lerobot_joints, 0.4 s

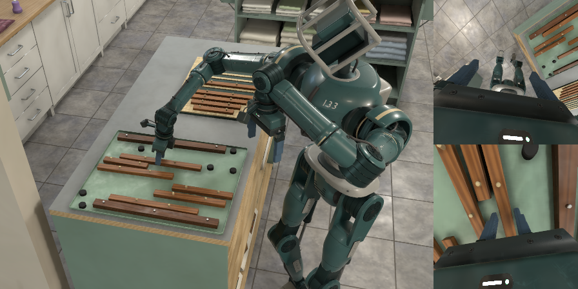R joints 68 64 -89 87 69 -67 72, 489 -427 32, 14 -14 -98, -68 -73 0, 35. L joints 115 31 -74 94 -64 115 -108, 398 123 446, 0 0 -100, 0 -100 0, 110. Torso joints 481. Base. Camera 1015 972 1297, -38 -68 -63, -87 49 -1
{"right_j1.pos": 68.1, "right_j2.pos": 63.6, "right_j3.pos": -89.2, "right_j4.pos": 86.8, "right_j5.pos": 69.3, "right_j6.pos": -66.9, "right_j7.pos": 72.1, "right_grip.pos": 32, "left_j1.pos": 115.2, "left_j2.pos": 30.8, "left_j3.pos": -74.4, "left_j4.pos": 93.7, "left_j5.pos": -64.2, "left_j6.pos": 115.3, "left_j7.pos": -108.1, "left_grip.pos": 100, "t1.pos": 480.7, "forward.pos": 0.0, "left.pos": 0.0, "turn_left.pos": 0.0}

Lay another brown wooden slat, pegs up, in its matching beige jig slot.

{"right_j1.pos": 67.5, "right_j2.pos": 63.3, "right_j3.pos": -89.3, "right_j4.pos": 86.2, "right_j5.pos": 68.9, "right_j6.pos": -66.1, "right_j7.pos": 72.1, "right_grip.pos": 32, "left_j1.pos": 115.2, "left_j2.pos": 30.8, "left_j3.pos": -74.4, "left_j4.pos": 93.7, "left_j5.pos": -64.2, "left_j6.pos": 115.3, "left_j7.pos": -108.2, "left_grip.pos": 100, "t1.pos": 480.7, "forward.pos": 0.0, "left.pos": 0.0, "turn_left.pos": 0.0}
